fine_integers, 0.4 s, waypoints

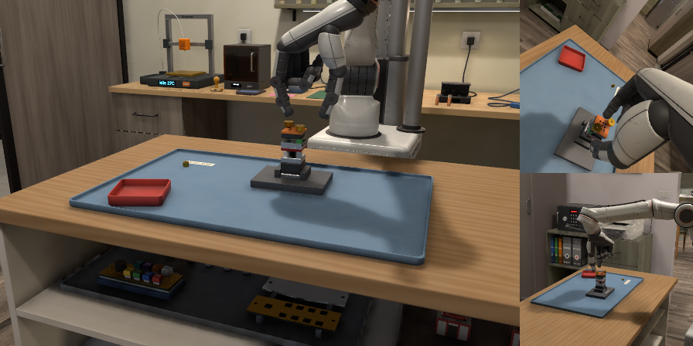R 675 56 161, -1 0 -100, 9 -100 0, 27, tips 21 32 176, 21 100 178, 9 62 106, -14 57 94, -30 56 85. Base. Camera 1500 342 312, -87 -40 -30, -42 91 1
67530,5579,16083,31356,1352,-87,2738,2103,3230,17626,2124,9970,17775,922,6228,10578,-1410,5702,9355,-3018,5553,8457,0,0,0

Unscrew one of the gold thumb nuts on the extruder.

67389,5407,13045,31352,1347,-85,2713,2096,3311,17601,2090,10008,17776,914,6224,10584,-1419,5727,9284,-2975,5558,8476,-5,0,0
